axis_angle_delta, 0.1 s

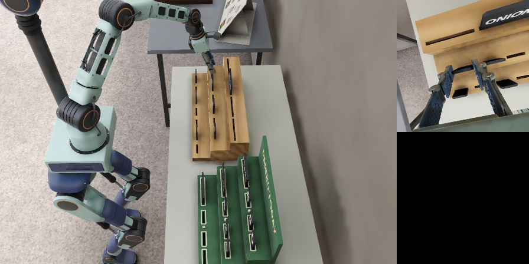R 505 422 148, 33 1 -94, 1 -100 -1, 43. Base. Camera 447 -860 1310, 0 61 -79, 100 -1 -1

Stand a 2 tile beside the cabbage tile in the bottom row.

position: 0.0 -0.5 4.8; rotation: -0.43 0.55 -0.71 0.1; gripper: 3.7
base: 0.0 0.0 0.0
